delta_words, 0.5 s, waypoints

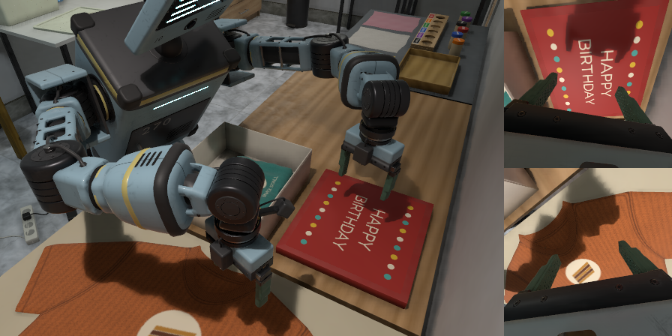R -23 562 382, -1 100 1, 68 1 -74, 100. L 248 560 628, -1 100 -1, 68 0 -73, 100. Base. Camera 683, 0 64 77, 100 0 0

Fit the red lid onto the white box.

R right 0 L right 0 B521460643
